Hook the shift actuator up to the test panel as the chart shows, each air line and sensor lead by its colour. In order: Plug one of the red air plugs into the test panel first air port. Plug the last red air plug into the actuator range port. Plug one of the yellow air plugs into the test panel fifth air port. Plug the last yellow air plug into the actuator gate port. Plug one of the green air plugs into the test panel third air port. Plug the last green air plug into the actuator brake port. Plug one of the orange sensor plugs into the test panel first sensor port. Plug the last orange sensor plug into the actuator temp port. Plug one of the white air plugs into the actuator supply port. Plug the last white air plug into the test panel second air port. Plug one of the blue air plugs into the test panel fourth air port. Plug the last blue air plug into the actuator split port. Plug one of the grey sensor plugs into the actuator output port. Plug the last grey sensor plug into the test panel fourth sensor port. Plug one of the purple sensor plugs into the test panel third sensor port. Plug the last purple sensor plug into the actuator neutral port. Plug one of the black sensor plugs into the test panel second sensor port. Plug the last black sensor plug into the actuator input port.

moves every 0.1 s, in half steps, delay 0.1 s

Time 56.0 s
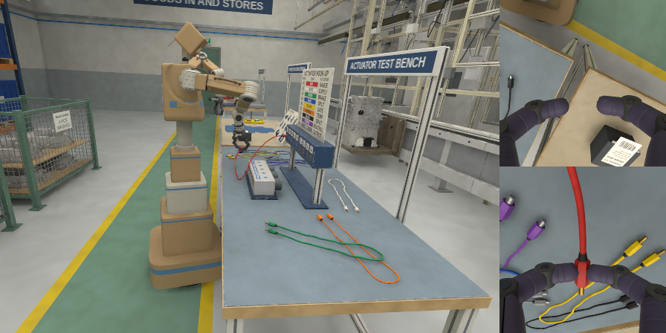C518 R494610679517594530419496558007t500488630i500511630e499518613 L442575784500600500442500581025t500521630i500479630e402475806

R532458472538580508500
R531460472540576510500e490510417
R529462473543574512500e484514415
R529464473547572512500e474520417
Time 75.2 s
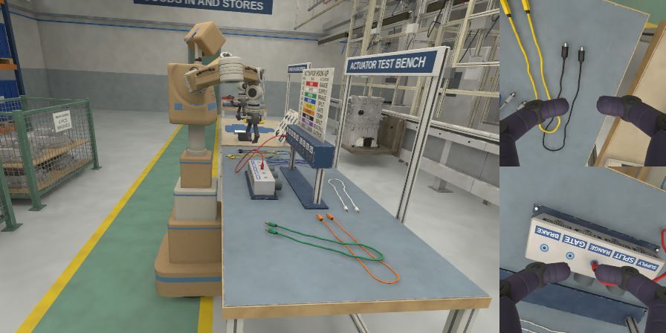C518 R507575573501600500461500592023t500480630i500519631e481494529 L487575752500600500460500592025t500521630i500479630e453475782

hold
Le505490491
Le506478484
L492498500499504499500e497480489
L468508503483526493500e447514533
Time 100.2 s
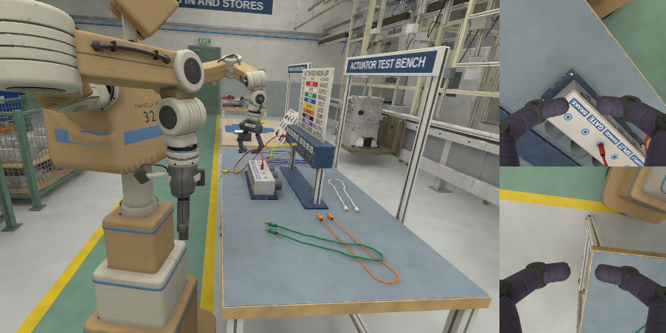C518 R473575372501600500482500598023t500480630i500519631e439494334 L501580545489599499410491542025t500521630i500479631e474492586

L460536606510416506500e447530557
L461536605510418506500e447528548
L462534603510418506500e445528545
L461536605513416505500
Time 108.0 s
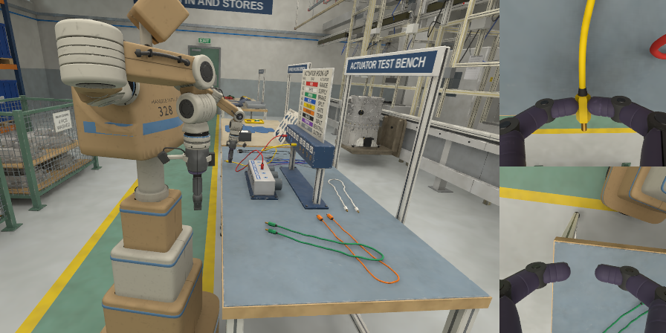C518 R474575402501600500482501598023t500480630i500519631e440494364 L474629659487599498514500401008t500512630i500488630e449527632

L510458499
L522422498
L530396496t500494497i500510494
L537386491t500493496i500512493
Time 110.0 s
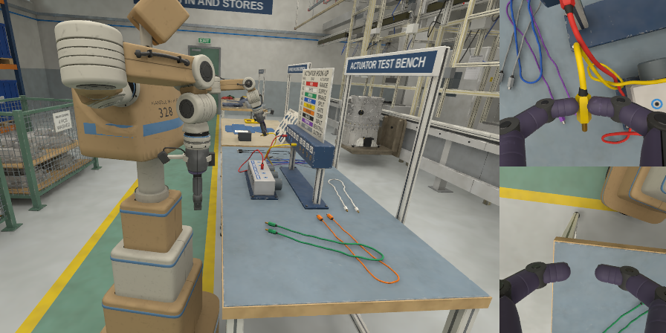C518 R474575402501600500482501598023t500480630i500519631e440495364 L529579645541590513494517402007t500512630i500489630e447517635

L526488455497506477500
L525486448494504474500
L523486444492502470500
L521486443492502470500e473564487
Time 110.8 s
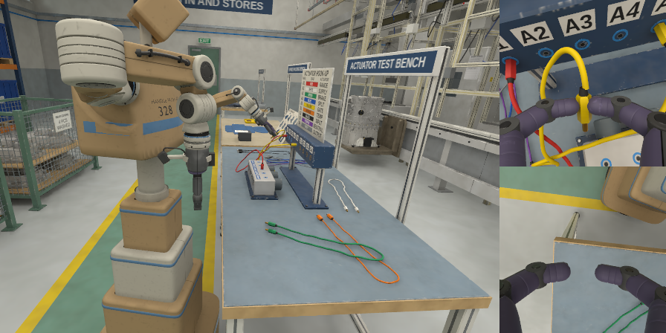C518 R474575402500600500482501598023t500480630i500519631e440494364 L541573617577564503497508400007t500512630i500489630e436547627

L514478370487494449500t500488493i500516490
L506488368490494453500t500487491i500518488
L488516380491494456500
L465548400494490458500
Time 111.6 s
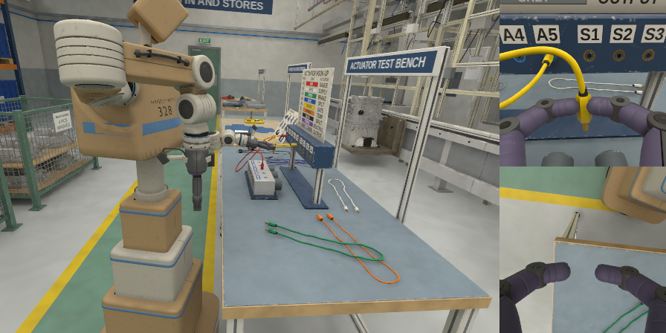C518 R474575401501600500482500598023t500480630i500519631e440494364 L532586577599511509509496400006t500512629i500489630e405578580

L462578478508498482500t500489493i500517489
L478564485506500490500t500492495i500512493
L489538491503500495500t500495497i500508496
L495512497
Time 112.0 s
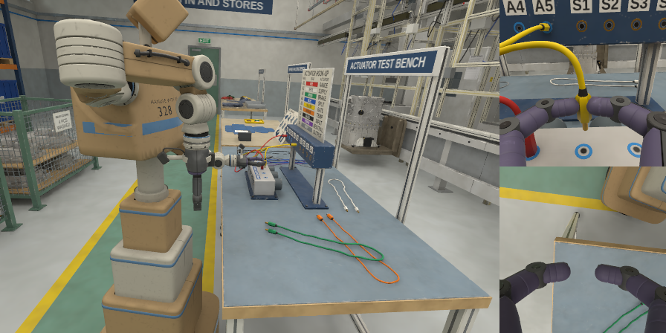C518 R474575401501600500482500598023t500480630i500519631e440494364 L525600573599499510510500401006t500512629i500489630e404578575

hold
L499498502
hold
L500502504501500503500
L499506506
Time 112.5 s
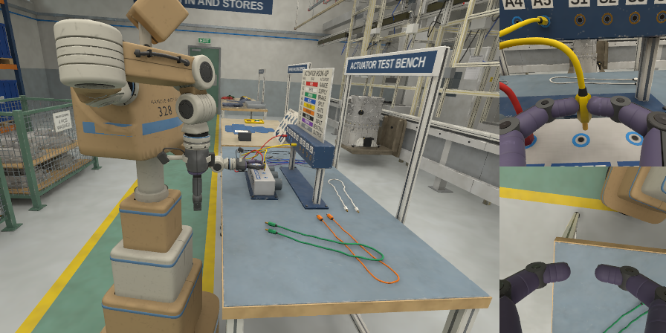C518 R474575401501600500482500598023t500480630i500519631e440494364 L524602573599499510510500401007t500512630i500489630e404578575

L499510506502500504500
L499510506502500504500
L497508505502500504500
L498504503
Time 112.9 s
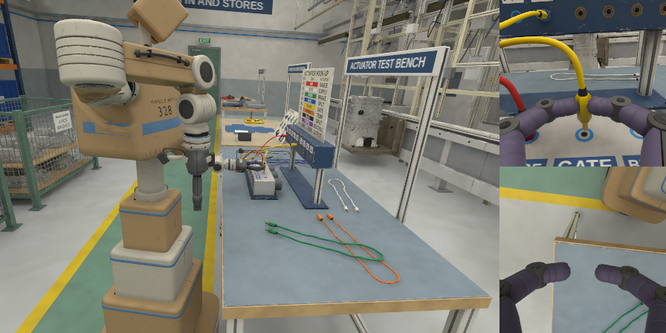C518 R474575401501600500482500598023t500480630i500519631e440494364 L525604574599501510510502401007t500512630i500489630e404578575

L499504502
L499504502
L497504501
L497506501
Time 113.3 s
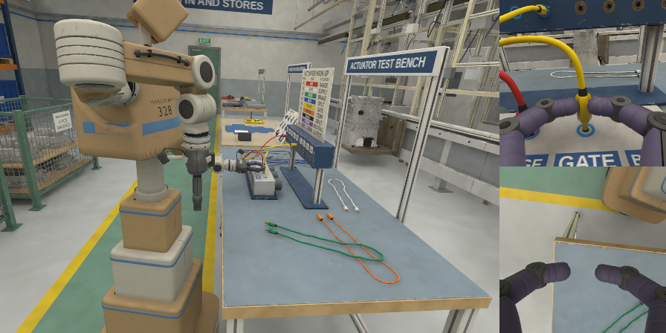C518 R474575401501600500482500598023t500480630i500519631e440494364 L525605574599502510510502401007t500512630i500489630e405579575

hold
Lt500494496
Lt500492495i500511494
Lt500491494i500513492
Lt500489493i500516490
L499504502t500486491i500520487
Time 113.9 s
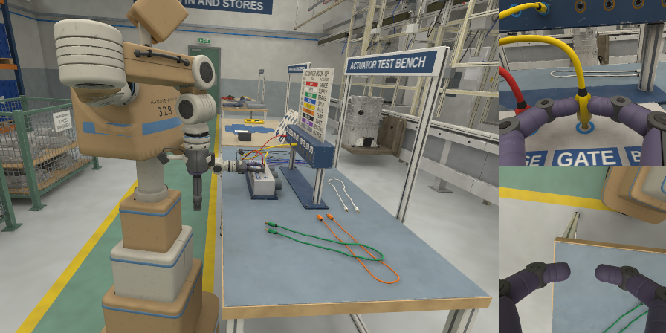C518 R474575401501600500482500598023t500480630i500519631e440494364 L524606574599502510510502401007t500512630i500489630e405579575

L499510502t500486490i500521486
L498514503
L496516502
L496516502
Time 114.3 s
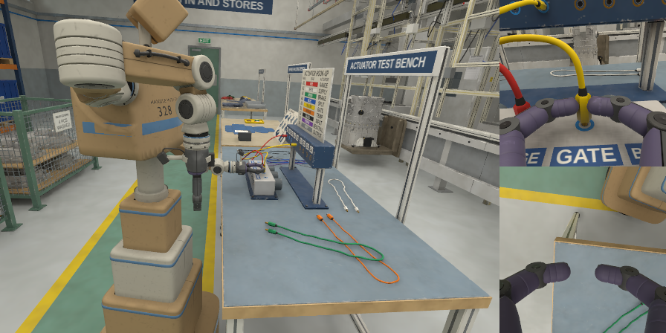C518 R474575401501600500482500598023t500480630i500519631e440494364 L525607574599501510510502401007t500512630i500489630e406579574

L496520502
hold
L498514503
hold
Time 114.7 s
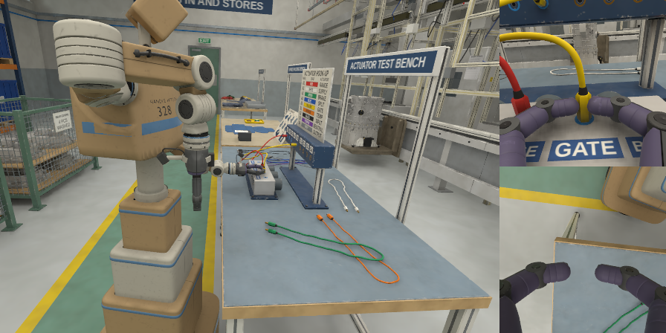C518 R474575401501600500482500598023t500480630i500519631e440494364 L525609574599501510510502401007t500512630i500489630e406579574

hold
L498502503
L498496503
L498494503
hold
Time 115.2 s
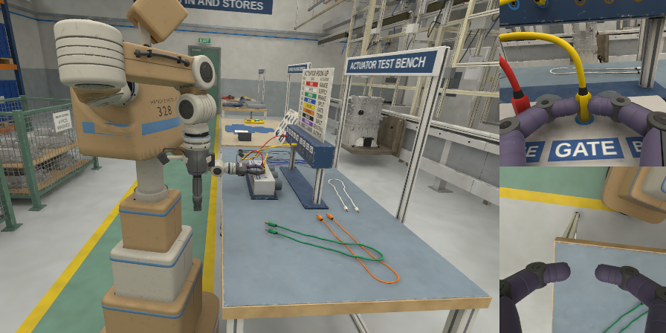C518 R474575401501600500482500598023t500480630i500519631e440494364 L525609574599502510510502401007t500512630i500489630e406579574

hold
Lt500489492i500516490
Lt500496497i500506497
Lt500501500i500499500
Lt500503500i500497500
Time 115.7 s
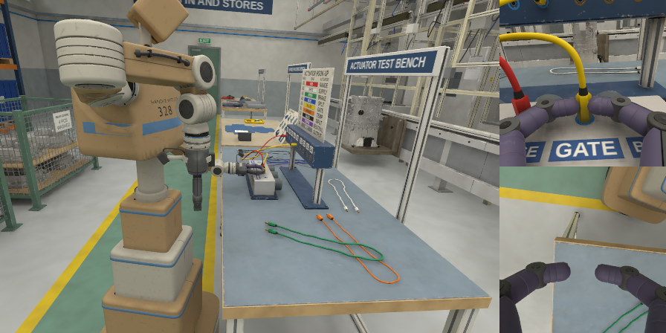C518 R474575401501600500482500598023t500480630i500519631e440494364 L525609574599502510510502401007t500513630i500489630e406579574

Lt500505500i500494500
Lt500507500i500492501
Li500494501
Lt500502500
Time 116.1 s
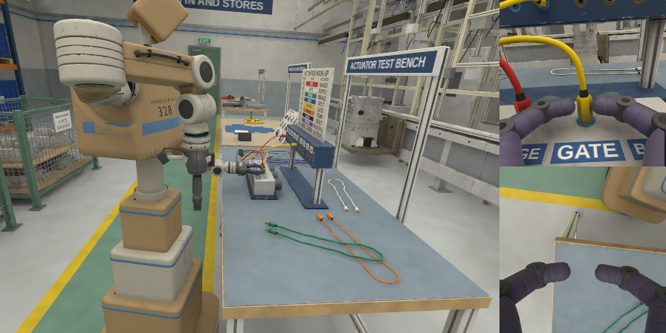C518 R474575401501600500482500598023t500480630i500519631e440494364 L525608574599502510510502401017t500518630i500484630e406579574

Li500499500
Lt500499500
hold
hold
L497498501
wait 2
L497500505
hold
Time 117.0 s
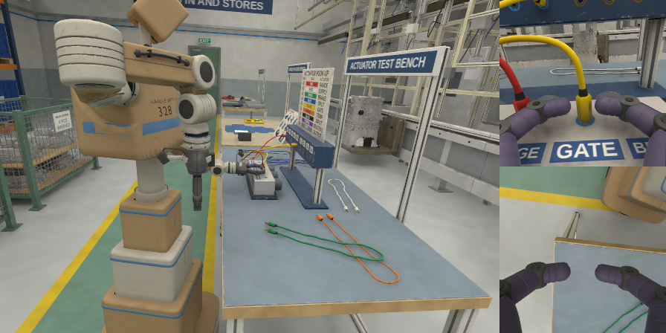C518 R474575401501600500482500598023t500480630i500519631e440494364 L524608574599502510510502401022t500520630i500481631e406579575

hold
hold
R504522530502470501500e527490518 L463494497
R510546556503440502500e552488534 L428488494501502503500
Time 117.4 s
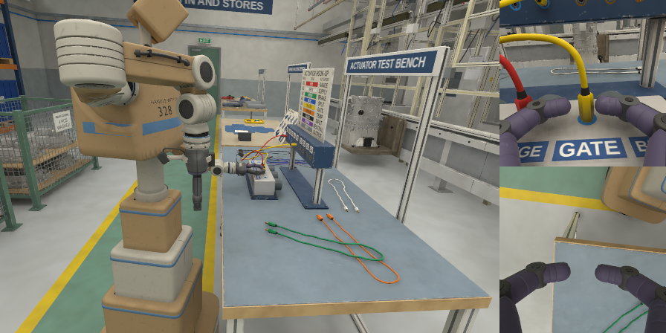C518 R474575401501600500482500598023t500480630i500519631e440494364 L524609574599502510510502401022t500520630i500481631e405579575

R512552564504422500500e559498538 L426478492513506514500
R511548561507416499500e552514534 L449470492526512526500
R510546559509410500500e549522535 L473472491543522538500
R511544554510410499500e543530534 L491480492554530542500
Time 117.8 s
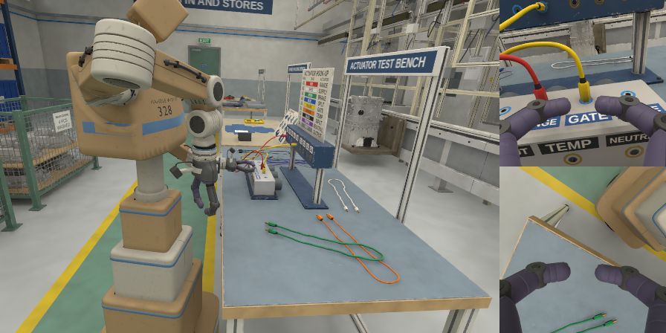C518 R477587415498600503429496571023t500480630i500519631e454495373 L511605572599515505502517401022t500520630i500481631e391572584

R510542552509412496500e535532527 L499484497560536541500
R510542552509412496500 L500486500560542536500
R508544555509410496500 L500486500561548535500
R510546559510412494500 L499484502558552531500
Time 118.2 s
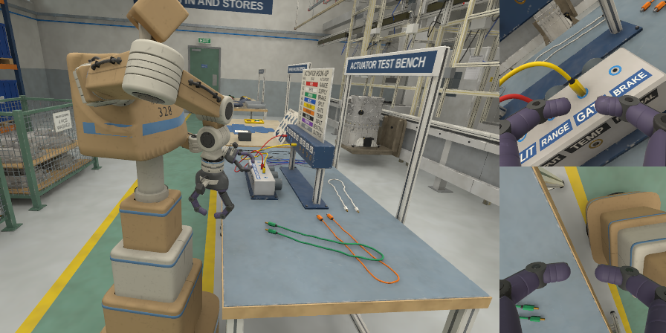C518 R479597426495600508401494512023t500480630i500519631e463502380 L510602571590543492467553422022t500519630i500481631e397567603

R512554564511416493500 L499484502556556527500
R512556564511422493500 L498484503555560524500
R506536542507452495500 L496484502552562522500
R501512514504482498500 L493482505550564521500
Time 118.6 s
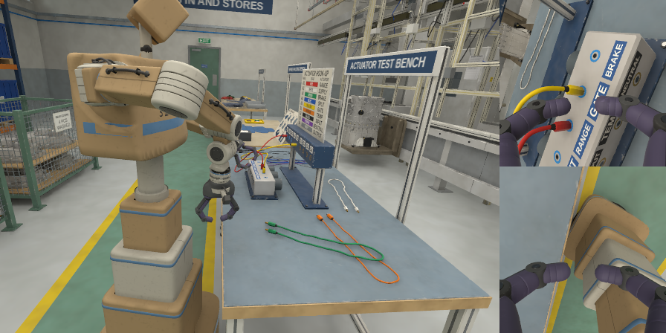C518 R482607438494599511408498460023t500480630i500519631e469508388 L510600571576562481436567462022t500519630i500481631e411556622

R498498499 L491480508545564521500
L488478509545568521500
L486476513543570522500
L484472512540572523500
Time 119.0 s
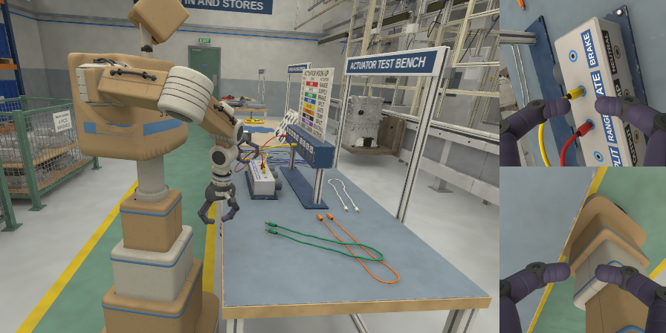C518 R482609440493599512412500453023t500480630i500519631e470509390 L509597572556579475424561520022t500519630i500481631e435537633

L480466511538572522500e584470481
L479462509536570522500e583458483
L479464509529558521500e574438487
L480466507523546520500e561426491
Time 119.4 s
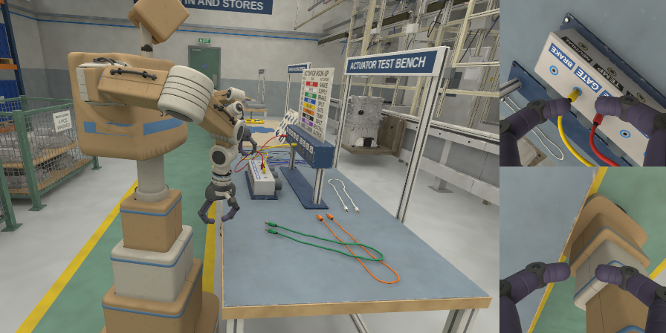C518 R482609440494599512412500453023t500480630i500519631e470509390 L504590575529593478445536575022t500519630i500481631e453526631

L478466506520540518500e550422489
L478464506520538518500e552418481
Re503502499 L475460507520532518500e546416476
L474454509521528519500e543410474
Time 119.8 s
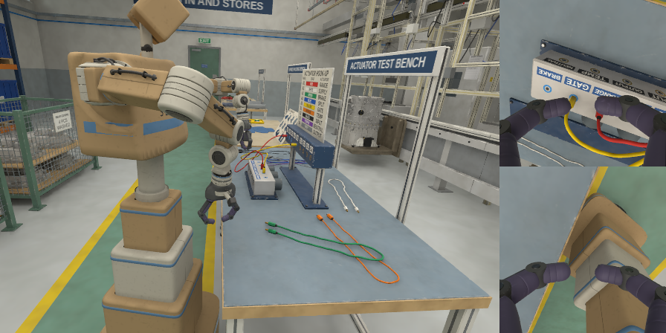C518 R482609440494599512412500453023t500480630i500519631e470509390 L500584577513598486466517592022t500519630i500481631e462509628

L472454512521526519500e536408465
L478462510519520515500e528430470
L485478505511510509500e518466480
Le511488488
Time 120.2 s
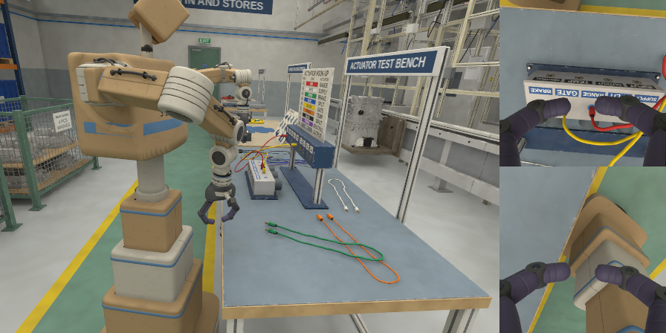C518 R482609440493599512412500453023t500480630i500519631e470509390 L495576580502600498480502598022t500519630i500481631e466496624

L497498498501500503500
hold
L499496497
hold
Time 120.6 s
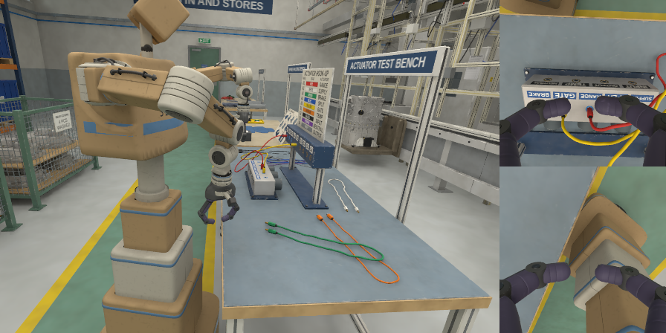C518 R482609440494599512412500453023t500480630i500519631e470509390 L495576580500600500481500598022t500519630i500481631e467495623

hold
hold
R498498496 L498496496
L496496495
hold
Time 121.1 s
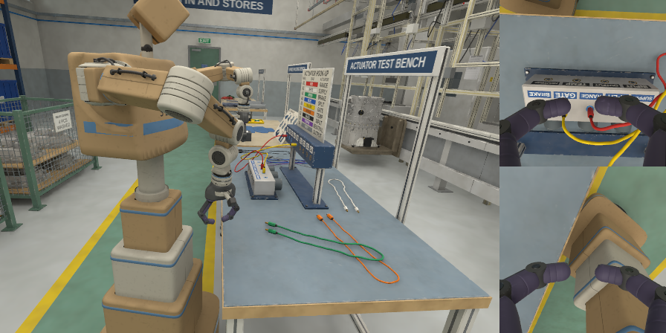C518 R482609440494599512412500453023t500480630i500519631e470509389 L495575580500600500481500598022t500519630i500481631e467494623

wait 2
E494500
E474500
E444500
E409500
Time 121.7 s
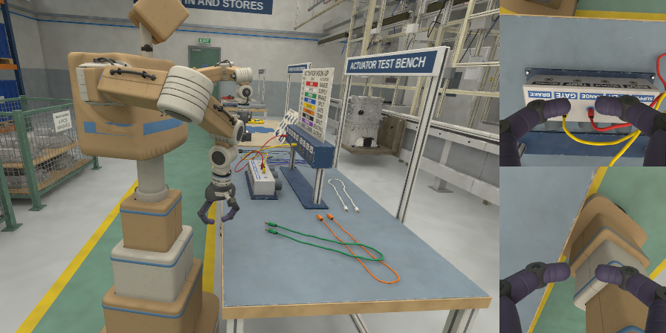C518 R482609439494599512412500453023t500480630i500519631e470509389 L495575580500600500481500598022t500519630i500481631e467494623

E380500
E361500
E355500
E363500
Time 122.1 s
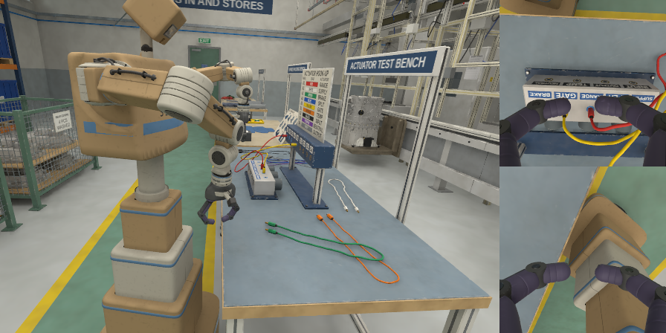C518 R482609439494599512412500453023t500480630i500519631e470509389 L495575580500600499481500598022t500519630i500481631e467494623

E383500
E415500
E451500
hold
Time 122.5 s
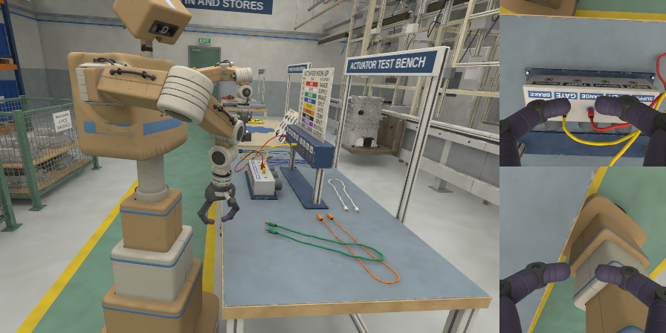C518 R482609439494599512412500453023t500480630i500519631e470509389 L495575579500600500481500598022t500519630i500481631e467494623

hold
hold
hold
hold
hold
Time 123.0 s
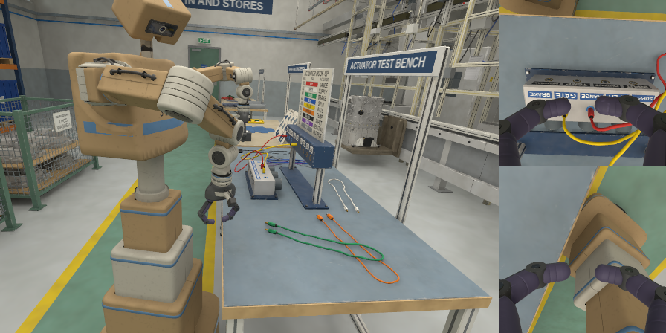C518 R482609439494599512412500453023t500480630i500519631e470509389 L495575579500600500481500598022t500519630i500481631e467494623

B500500502
B502499509
R497498499 B506497521
B510495534
B513493547
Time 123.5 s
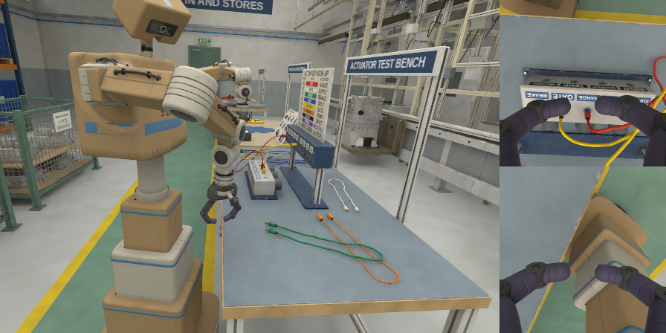C518 R485609441493599512413500450023t500480630i500519631e474509390 L493575581500600499478501598022t500519630i500481631e465494624

B516492558
B519491567
B520490573
B521489577
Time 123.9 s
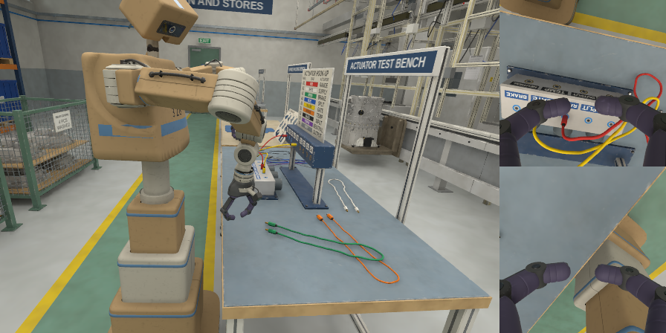C518 R502609452491599510424500435023t500480630i500519631e504509402 L483575591500600499461500592022t500519630i500481631e445494628

B522489578
B522490576
B520491571
B518491565
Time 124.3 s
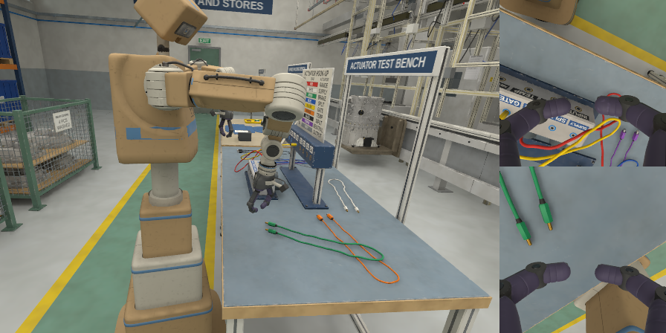C518 R517609466489599508438500421023t500480630i500519631e525509416 L471575599500600500443500582022t500519630i500481631e429494628

B516492557
B513493546
B509495534
B505497520
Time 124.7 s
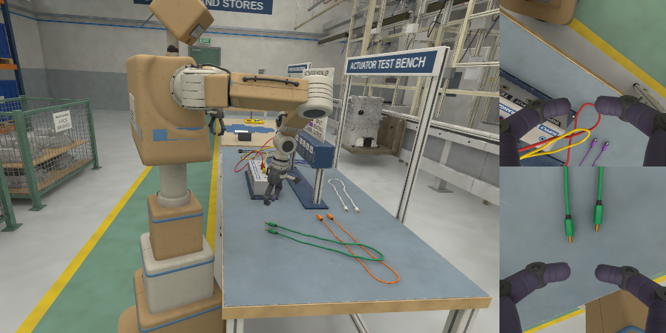C518 R527609481488599506452500412023t500480630i500519631e544509432 L460575605500600499430501572022t500519630i500481631e413494626

hold
hold
hold
hold
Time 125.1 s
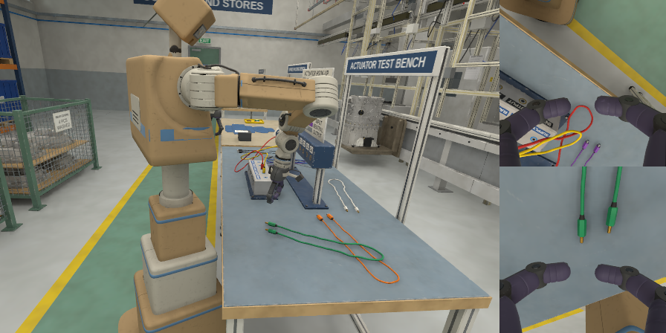C518 R528609484488599506456500410023t500480630i500519631e548509436 L457575605500600500428501569022t500519630i500481631e409494625

R504530498t500499500i500501500
R508562498
R510572499500498500500
R508562498i500501500
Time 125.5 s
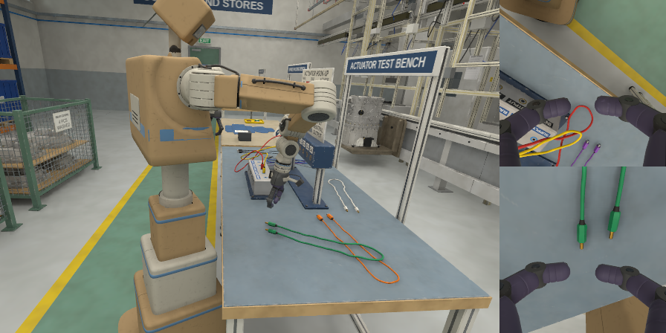C518 R529615484487599506456500410024t500480630i500520631e547514437 L457575605500600500428500569022t500519630i500481631e410494625

R504536498
hold
hold
hold
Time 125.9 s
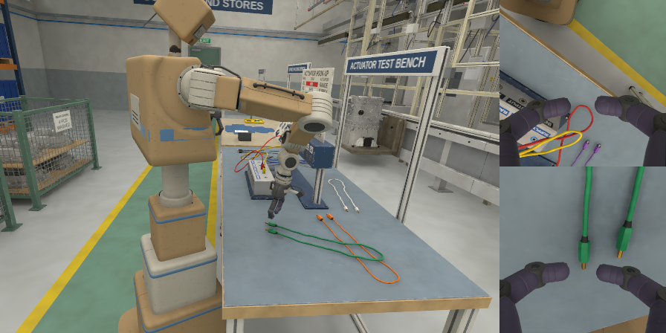C518 R531624484487599506456500410025t500479630i500521631e546520439 L457575605500600500428500569022t500519630i500481631e410494625

R498498498
hold
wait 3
R498516498494500504500t500502499i500498499
R496536498486498507500t500504498i500494497
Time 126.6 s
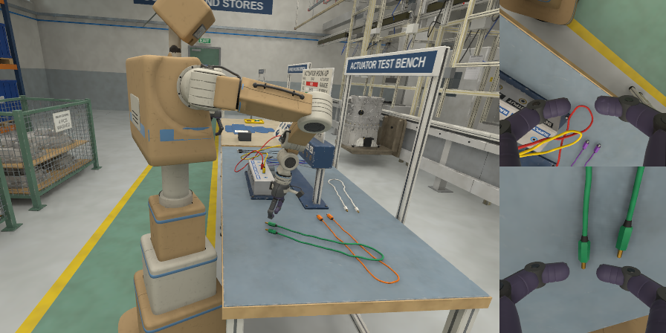C518 R531624484487599505456499410025t500479630i500521631e546521440 L457575605500600500428500569022t500519630i500481631e410494625

R496542498486498507500t500502499i500498499
R498536498490500505500t500503499i500495498
R498530498494500504500t500498501i500502502
R498522498t500501500i500498500
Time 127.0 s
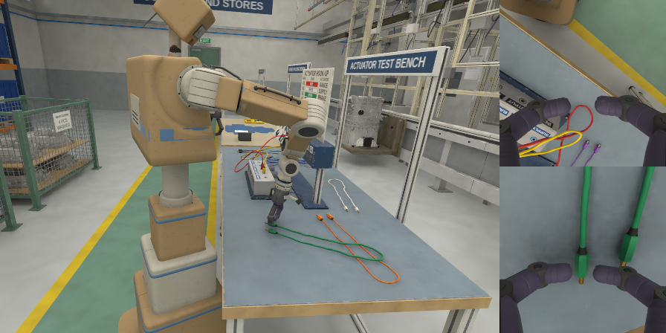C518 R530633484482598496457488410017t500483629i500516629e543527448 L457575605500600500428500569022t500519630i500481631e410494625

R498512498t500499501i500502502
Ri500501501
hold
Rt500498502
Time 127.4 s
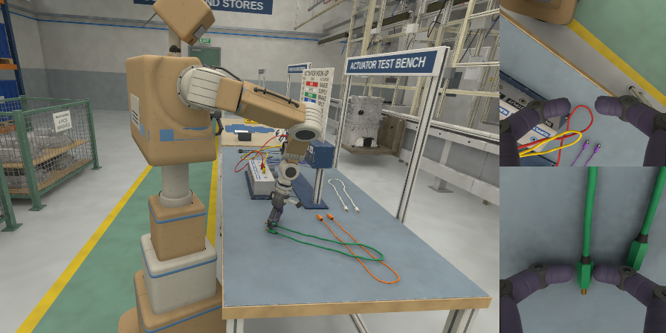C518 R530635484482598496457488410018t500483628i500517630e543528449 L457575605500600500428501569022t500519630i500481631e410494625

Rt500503502i500495500
hold
Rt500503502i500495500
Rt500502501i500495500
Rt500499500i500496498
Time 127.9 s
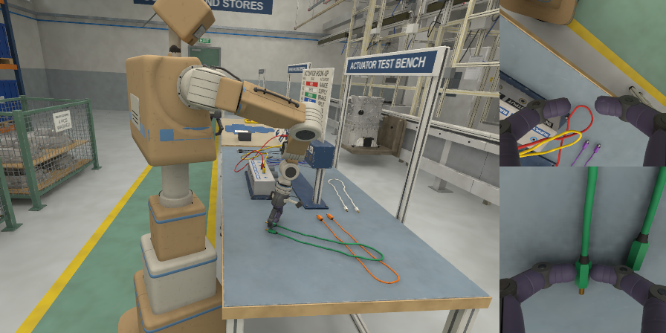C518 R530635484482598496457488410011t500486629i500513631e543528449 L457575605500600499428500569022t500519630i500481631e410494625

Rt500500499i500495497
Rt500502500i500494497
Rt500503500i500495498
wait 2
R504464494
R512426493
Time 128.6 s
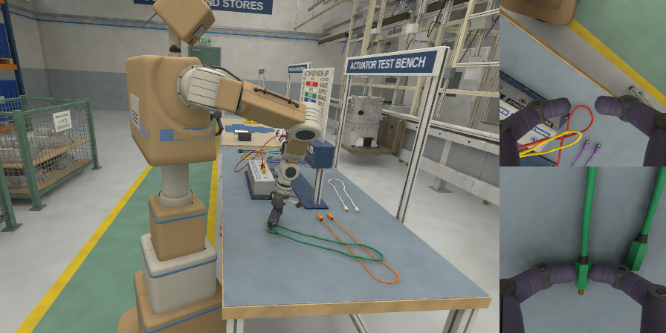C518 R530635484482598495458488410010t500486629i500512630e543528449 L457575605500600499428500569022t500519630i500481631e410494625

R529398490t500503499i500495498
R543390484t500504498e517418477
R553386483498502500500i500494497
R553388487496510500500t500505497i500492496
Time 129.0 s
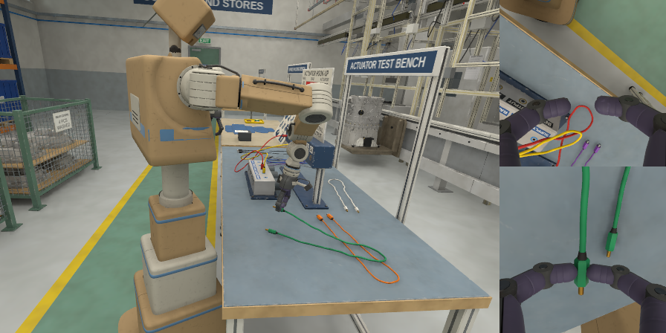C518 R539611482483598496457488411008t500487629i500511630e547510441 L457575605500600499428500569022t500519630i500481631e410494625

R538398496490536495500
R522410503482564491500t500506497i500491495
R511420511479576487500e490452528
R509424513477580487500t500507496i500489494e486446539
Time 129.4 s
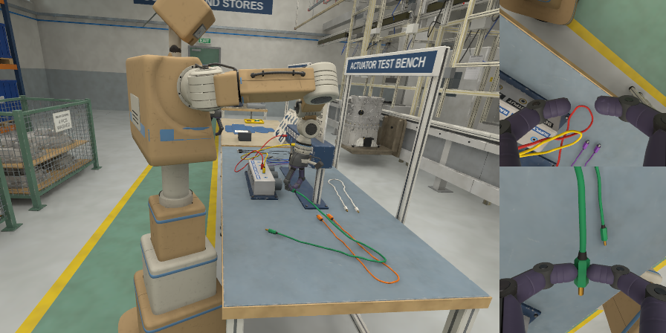C518 R545594482485599493430485430008t500487629i500511630e547501439 L457575605500600500428500569022t500519630i500481631e410494625

R511428515479580485500e479440547
R513428515481582483500t500508495i500487493e473434547
R517430513483580481500e469438546
R519428513483580479500t500509495i500486492e467446544
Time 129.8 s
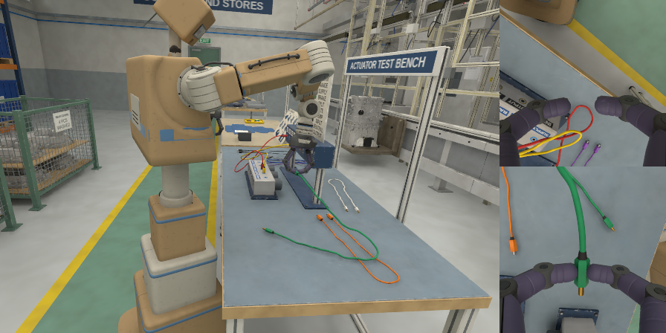C518 R548577485491598485401490490008t500487629i500511631e541484448 L457575605500600500428500569022t500519630i500481631e410495625

R523426515487580477500e465450544
R525424521491582477500t500510494i500484491e461450546
R522428531495582478500e459460550
R516438543499580476500t500511493i500483489e461472552
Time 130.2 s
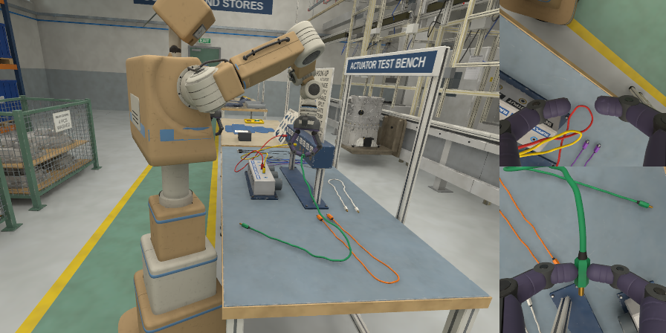C518 R553564490496598481409504541008t500487630i500511631e536476454 L457575605500600500428500569022t500519630i500481631e410494625

R501466556505580474500e469488544
R486496563513578477500t500512492i500482487e488506529
R490512570527572481500e512522503
R502514568539562486500t500513491i500480486e525524479
